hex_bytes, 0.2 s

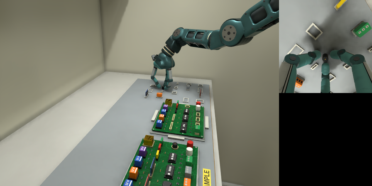R 115 358 958, 0 100 0, 100 0 -1, 25, tips 0 -20 152, 18 10 153, -18 10 153. Base. Camera 388, 0 38 92, 100 0 0

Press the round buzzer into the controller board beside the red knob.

8017FF805800800800D868008218007DE7F28088237F2808800800800
